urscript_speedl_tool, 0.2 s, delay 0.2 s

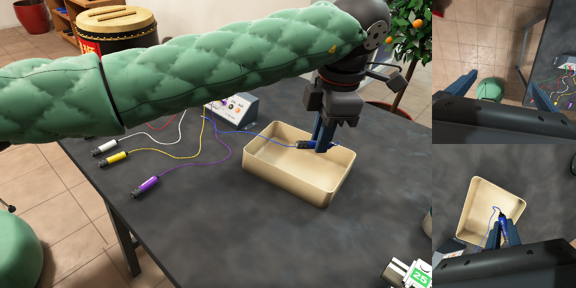R 196 334 418, 1 100 0, 2 0 -100, 14. L -288 146 1039, 0 100 0, 60 0 -80, 110. Camera 455, 1 63 78, 100 -1 0

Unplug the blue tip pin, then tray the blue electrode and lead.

speedl(in_tool([0.000, 0.000, 0.164, 0.00, 0.07, 0.00]), a=5) # right
rq_move(255) # right
speedl(in_tool([0.000, -0.001, 0.000, 0.00, 0.00, 0.00]), a=5) # left
rq_move(0) # left
